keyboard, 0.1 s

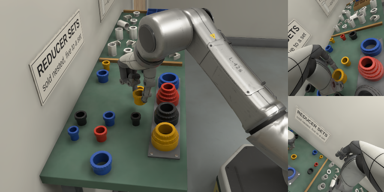R 88 155 784, 0 100 0, -100 0 2, 104, tips 9 -10 133, 25 112 135, 7 113 135, -11 113 131. L -13 404 543, 0 100 0, 55 0 -83, 18, tips 15 -26 134, 17 -74 135, 7 -47 74, -11 -44 66. Camera 469, 0 61 79, 100 0 0

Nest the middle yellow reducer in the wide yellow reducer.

L> d10 r8 s20 x15 middle 0 0 -1 ring 0 -1 -1
